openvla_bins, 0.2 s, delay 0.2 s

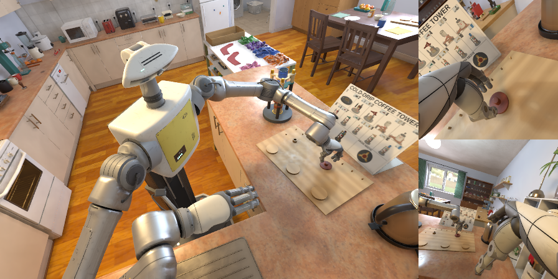R 67 170 542, 54 16 83, 78 -47 -42, 104, tips 9 -10 133, 25 112 135, 7 113 135, -11 113 131. L 618 104 997, 14 69 71, -98 19 0, 43, tips 14 -21 134, 26 -81 135, 6 -81 135, -11 -43 71. Base. Camera 927, -13 -69 -71

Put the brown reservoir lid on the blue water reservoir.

128 128 128 128 128 128 255 128 128 128 128 128 128 128 128 128 128 128 128 128 135 135 128 128 128 51 129 123 128 128 133 128 128 134 128 128 128 128 128 128 128
